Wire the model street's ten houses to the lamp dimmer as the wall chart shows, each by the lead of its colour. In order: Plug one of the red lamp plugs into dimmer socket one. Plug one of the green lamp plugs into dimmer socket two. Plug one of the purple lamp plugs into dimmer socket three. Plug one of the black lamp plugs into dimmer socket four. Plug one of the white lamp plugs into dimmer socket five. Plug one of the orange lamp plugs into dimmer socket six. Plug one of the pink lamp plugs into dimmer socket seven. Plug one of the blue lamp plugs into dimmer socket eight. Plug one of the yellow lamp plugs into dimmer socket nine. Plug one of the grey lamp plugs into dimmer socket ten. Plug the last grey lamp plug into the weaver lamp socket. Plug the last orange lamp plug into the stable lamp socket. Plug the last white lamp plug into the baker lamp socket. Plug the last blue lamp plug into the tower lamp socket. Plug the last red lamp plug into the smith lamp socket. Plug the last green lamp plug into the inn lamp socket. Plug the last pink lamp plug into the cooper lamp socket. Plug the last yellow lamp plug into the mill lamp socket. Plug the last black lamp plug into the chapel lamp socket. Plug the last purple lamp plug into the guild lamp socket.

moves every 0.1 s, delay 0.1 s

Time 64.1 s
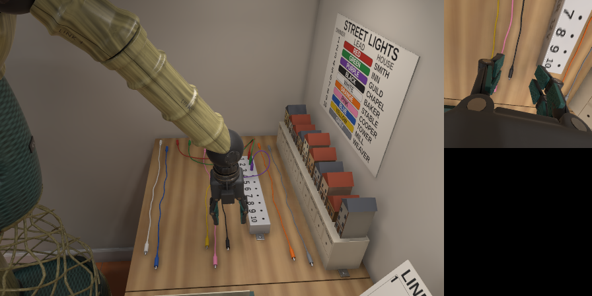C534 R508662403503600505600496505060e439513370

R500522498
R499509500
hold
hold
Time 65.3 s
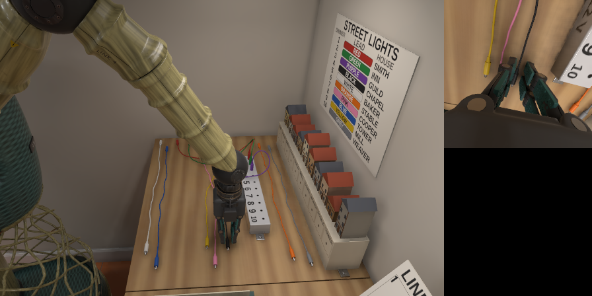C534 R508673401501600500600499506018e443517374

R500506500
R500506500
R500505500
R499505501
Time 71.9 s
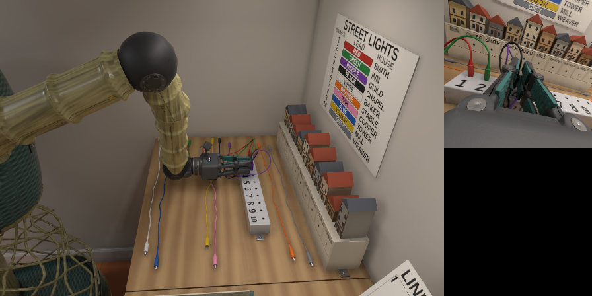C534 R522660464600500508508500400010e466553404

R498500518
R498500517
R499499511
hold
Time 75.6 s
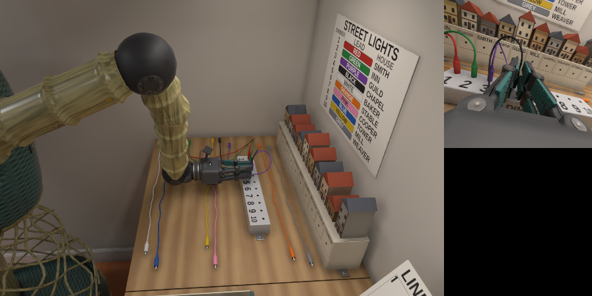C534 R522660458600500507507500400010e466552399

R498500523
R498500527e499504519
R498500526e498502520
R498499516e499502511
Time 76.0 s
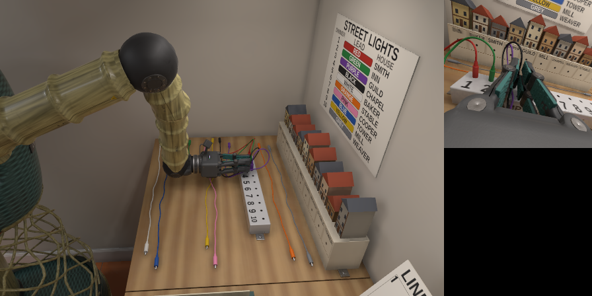C534 R522660469600500507507500400010e465553407

Re500500502
R500494498
R500489495
R501488488
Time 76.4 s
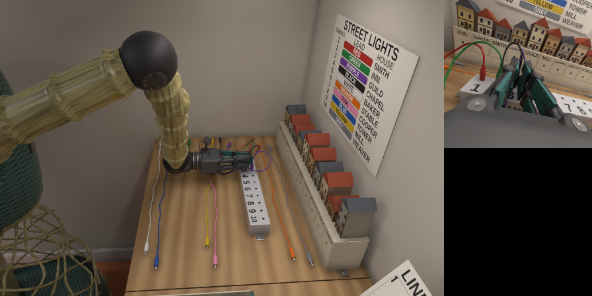C534 R522657469600501507507500400010e465551406

R503491481
R509495486
R514498496e499498497
R511500501
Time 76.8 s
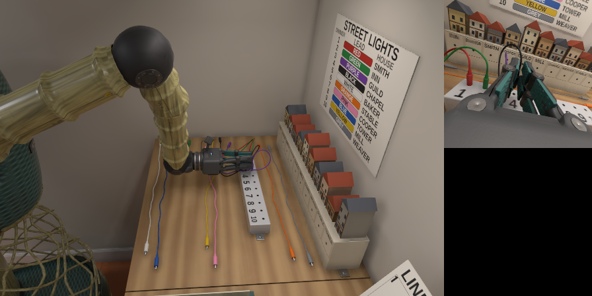C534 R525655464600500507507500400010e464549401

hold
R500499500
hold
hold
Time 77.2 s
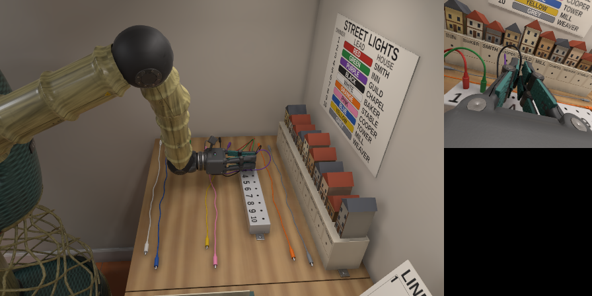C534 R526655464600501507507500400010e464549401

R500501500
R500503498
R500504497
R500505498
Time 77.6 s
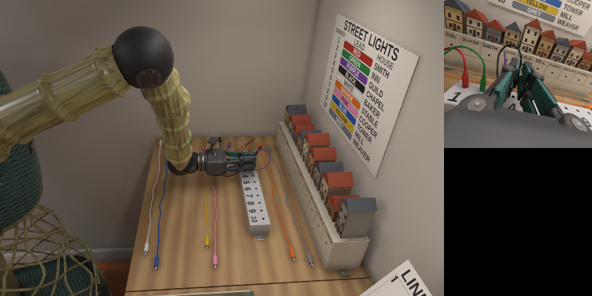C534 R526656463600501507507500400010e465550401

R500505498
R500505498
R500504497
R500505498
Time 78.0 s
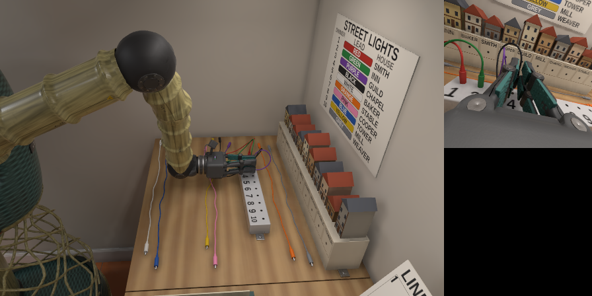C534 R527658462600501507507500400010e465552401

R500505499
R500505500
R499506501
R499507500500499500500
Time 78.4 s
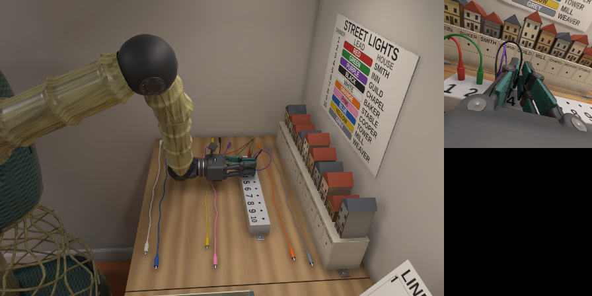C534 R526660462600500507507500400010e466553401

R500508500
R500509500
R500510500e502506504
R500510500e501504505
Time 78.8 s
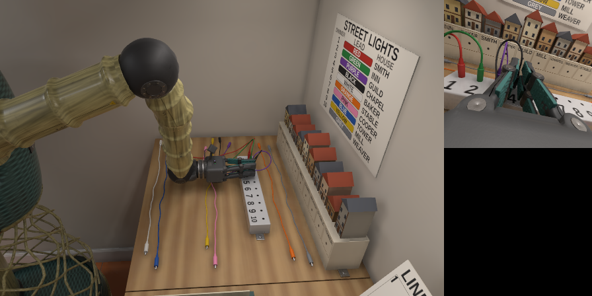C534 R526662462600499508508500400010e467555402

hold
hold
R500503500
R500500501500500502510
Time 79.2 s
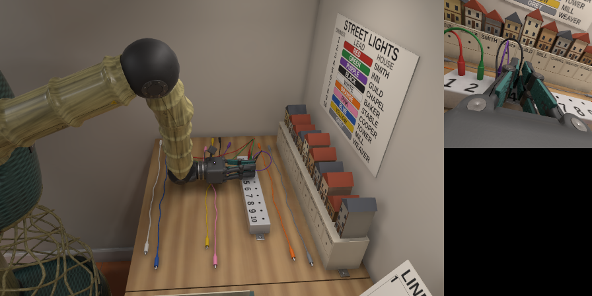C534 R526662462600499508508500400010e467555402

hold
hold
R499499500
hold
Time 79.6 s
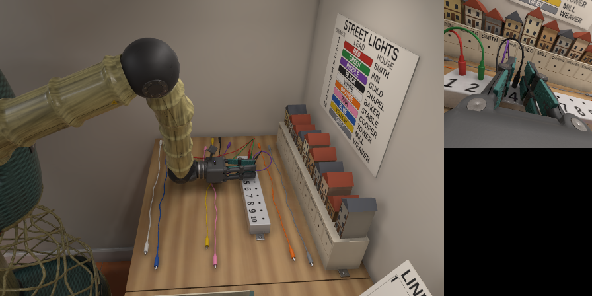C534 R526662462600500508508500400020e467555402

R495498499
R489496499
R482486498
R476476497498498501500e489474493
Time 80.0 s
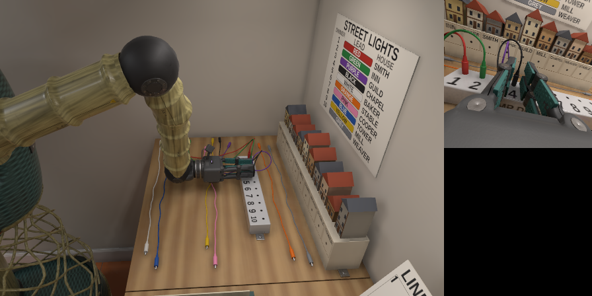C534 R522659462600500508508500400020e466552401

R473471492495491504500e481457483
R473471486491485507540e474447470
R472480477487480511500e469444459
R469492471484476513500e465447453
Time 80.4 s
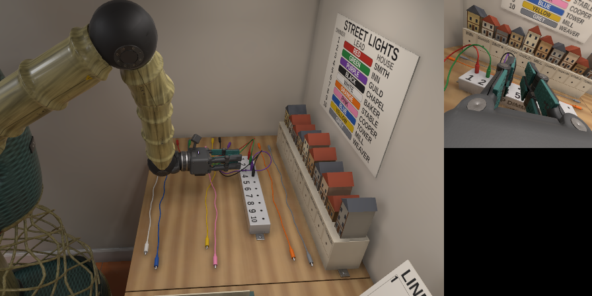C534 R510648456595513527528489405041e455531390

R466499467483474515500e462451449
R463502464482474516500e457455446
R460502461480474516500e453458446
R457502459479475516500e449462446
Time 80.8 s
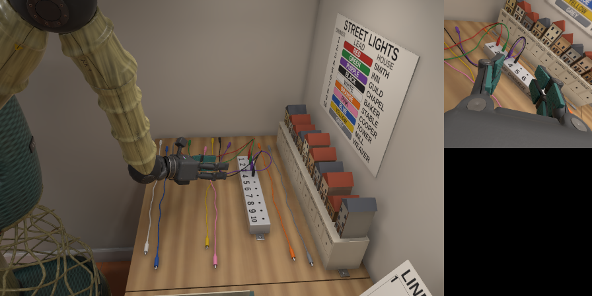C534 R494649441574543552565477427060e437512368

R456501457478477516500e446466449
R456502456476478516500e447473451
R457502457475479517500e451479457
R459502457473481516500e457485464
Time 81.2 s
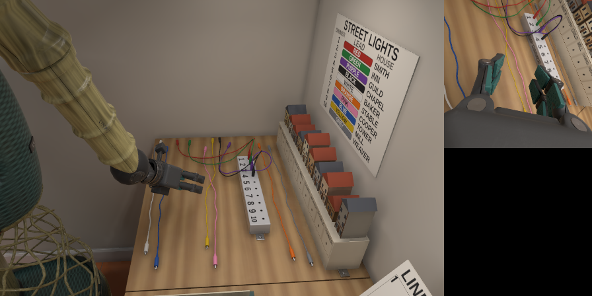C534 R475649422542574552589476461060e415500347

R462502458472482515500e465489475
R463502462472483516500e475490491
R468511464471484515500e494490516
R472523469473485513500e514493539
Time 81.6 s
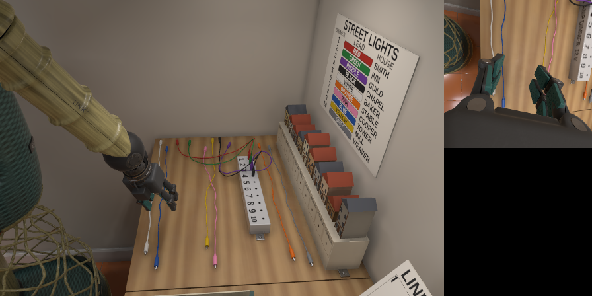C534 R459651405514596524599487492060e405496343

R480536478478488511500e533500556
R488544486483492508500e544509564
R494538493490495505500e537512551
R497524498e523510531
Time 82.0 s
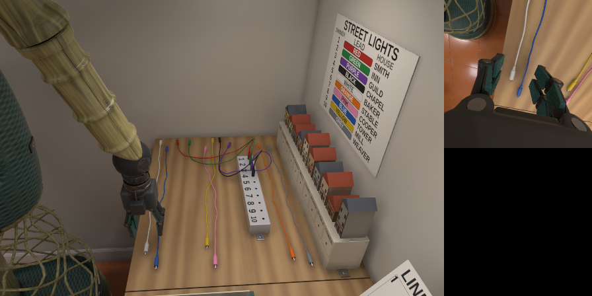C534 R452668399500600501600500507060e420498366

R499509499e510504514
R499502499e503501505
Re500500501
hold
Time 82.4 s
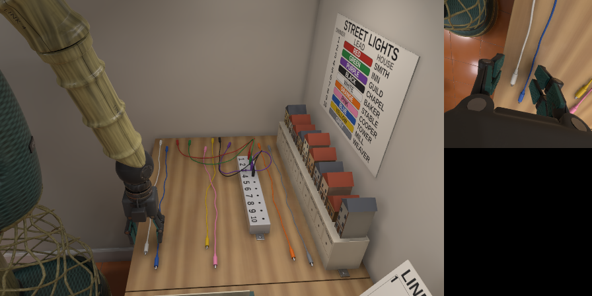C534 R452670398500600500600500508060e423499369

R500500500500500500460
R500501499499499500460
R500503497499498500460
R499504496500498500474
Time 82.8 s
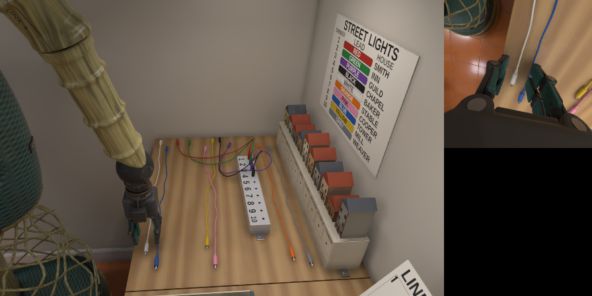C534 R452671398500600500600500509020e423500370

R499504497500499500500
R499505498
R500505500
R500505501
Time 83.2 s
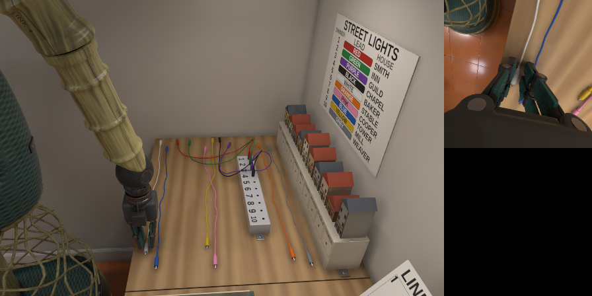C534 R452673397500600500599500510018e425501372

R500506500
R500506500
R500505501
R500505500
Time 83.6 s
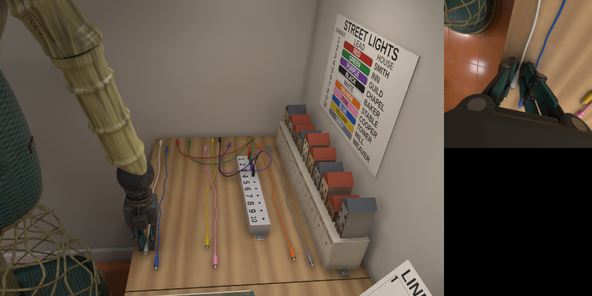C534 R452675397500600500599500510018e427502375

R500500500
hold
R500500500
hold
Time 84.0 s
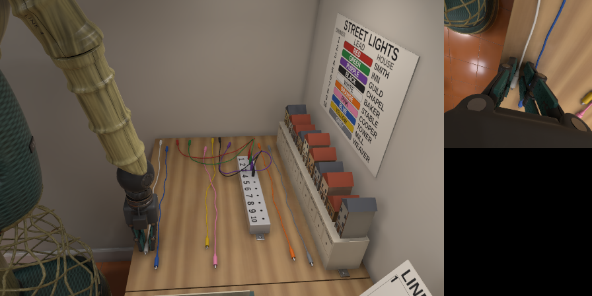C534 R452675397500600500599500510018e427502375

hold
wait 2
R500499500500500500483
hold
hold
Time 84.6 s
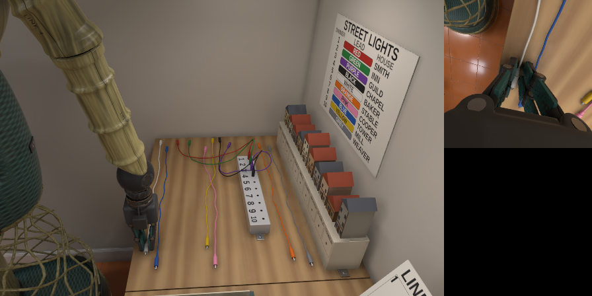C534 R452675397500600500599500510010e427502375

hold
hold
hold
R499493501
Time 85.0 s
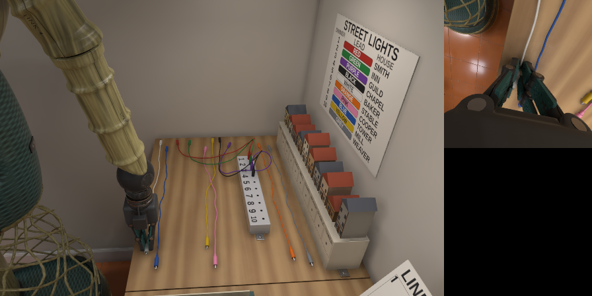C534 R452675397500600500599500510010e427502375

R500484501
R502469503503501498500
R506457506506504496500e459482450
R511452511511508494500e455485442
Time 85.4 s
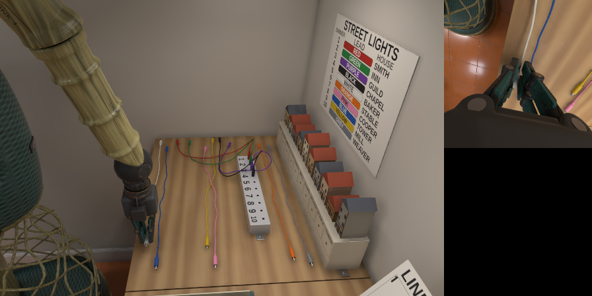C534 R453663398503600504600497507010e415495362

R518456517515511491500e459492446
R528469524519514488500e476499465
R536483530523516486500e496502490
R542493534524517485500
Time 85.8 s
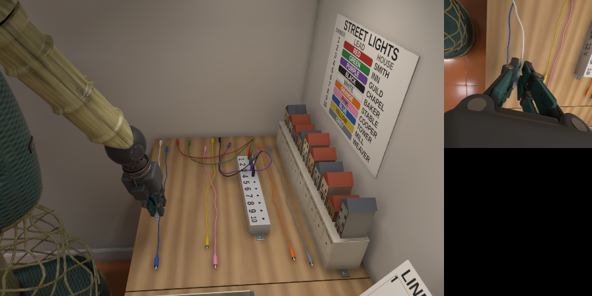C534 R465649408523593528597481485010e404494348

R544498536524519484500
R544499536524519484500e532507543
R544498536523519483500e538512546
R545498536523520483500e543519546
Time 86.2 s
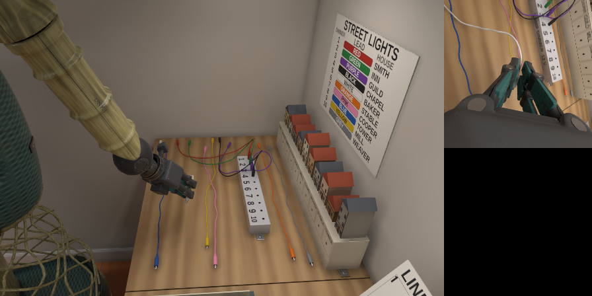C534 R484648423552572546582471451010e417496363

R546499536523521483500e547527546
R546500537523522482500e553539527
R546499536522523482500e555547519
R545499533521524482500
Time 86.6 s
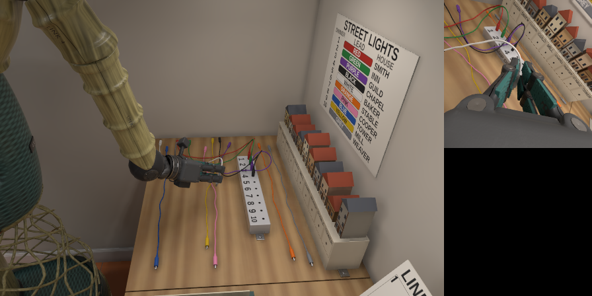C534 R504647439581540543554475420010e438511377

R543499533520524483500
R539501533519524483500e542552540
R535504529518522484500
R526512522514517488500e537558517
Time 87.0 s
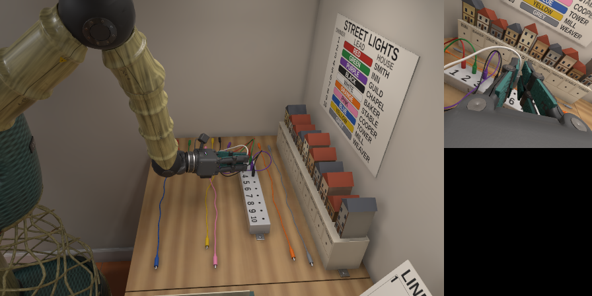C534 R522646453598509519519492402010e456532391

R518519514510512492500e531553505
R509520505505506495500e520538505
R502517503e510522506
R498509502e504509504
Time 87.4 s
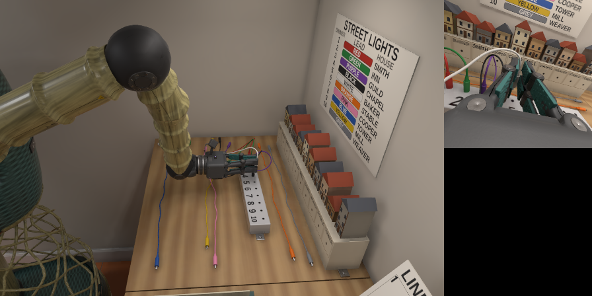C534 R527654456600500508508499400010e465548393

R499503500
hold
hold
hold
